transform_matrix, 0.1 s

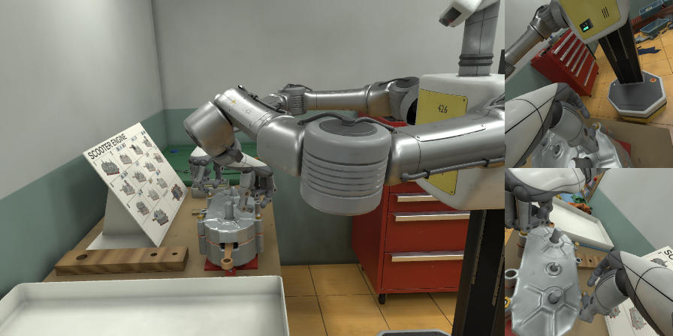R 679 -73 909, 0 0 -100, 58 81 0, 9, tips 17 32 122, 19 69 124, 7 47 80, -11 43 71. L 554 72 912, 1 1 -100, 77 64 1, 9, tips 17 -33 122, 18 -69 123, 7 -47 80, -11 -43 71. Base. Camera 546 822 1243, 2 -96 -30, -100 -1 -4
right matrix: -0.812 0.583 -0.001 0.679 0.583 0.812 -0.003 -0.073 -0.001 -0.003 -1.000 0.909; gripper: 0.009; thumb: 0.017 0.032 0.122; index: 0.019 0.069 0.124; middle: 0.007 0.047 0.080; ring: -0.011 0.043 0.071
left matrix: -0.643 0.766 0.007 0.554 0.766 0.643 0.006 0.072 0.001 0.009 -1.000 0.912; gripper: 0.009; thumb: 0.017 -0.033 0.122; index: 0.018 -0.069 0.123; middle: 0.007 -0.047 0.080; ring: -0.011 -0.043 0.071
base: 0.000 0.000 0.000

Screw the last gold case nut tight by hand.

right matrix: -0.869 0.494 -0.003 0.674 0.494 0.869 -0.002 -0.073 0.001 -0.003 -1.000 0.917
left matrix: -0.754 0.657 0.007 0.561 0.657 0.754 -0.002 0.073 -0.006 0.003 -1.000 0.920; ring: -0.011 -0.044 0.071
base: 0.000 0.000 -0.001
